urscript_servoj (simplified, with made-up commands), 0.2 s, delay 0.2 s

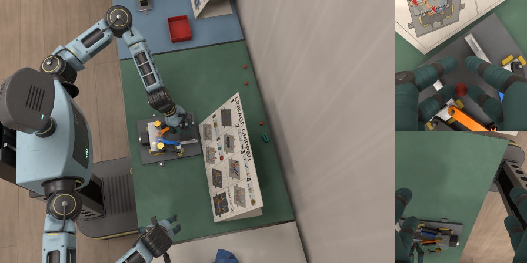R joints 68 100 -63 130 -70 86 21, 322 -323 190, -4 26 -96, -99 -17 0, 103, tips 19 -60 131, 19 59 131, -19 60 131, -19 -60 131. L joints 99 38 -118 116 -115 50 -38, 468 69 73, 34 -24 -91, -59 -81 -1, 7, tips 19 11 131, 19 -12 130, -19 -14 130, -19 15 130. Torso joints 704. Base. Camera 444 -463 1371, 5 36 -93, 98 -18 -2
right: servoj([1.1914, 1.7497, -1.1080, 2.2703, -1.2178, 1.4951, 0.3609])
right: rq_move(20)
right: set_thumb([0.019, -0.060, 0.131])
right: set_index([0.019, 0.059, 0.131])
right: set_middle([-0.019, 0.060, 0.131])
right: set_ring([-0.019, -0.060, 0.131])
left: servoj([1.7294, 0.6715, -2.0587, 2.0276, -1.9992, 0.8722, -0.6694])
left: rq_move(239)
left: set_thumb([0.019, 0.011, 0.131])
left: set_index([0.019, -0.012, 0.130])
left: set_middle([-0.019, -0.014, 0.130])
left: set_ring([-0.019, 0.015, 0.130])
set_torso([0.704])
set_base([0.000, 0.000, 0.0000])

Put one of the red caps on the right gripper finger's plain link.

right: servoj([1.2794, 1.7434, -1.1919, 2.2720, -1.2283, 1.5060, 0.3666])
right: rq_move(19)
right: set_index([0.019, 0.060, 0.131])
left: servoj([1.6678, 0.4125, -1.9971, 1.9727, -2.0725, 0.9507, -0.4358])
left: set_middle([-0.019, -0.013, 0.130])
left: set_ring([-0.019, 0.013, 0.131])
set_base([0.000, 0.000, -0.0007])
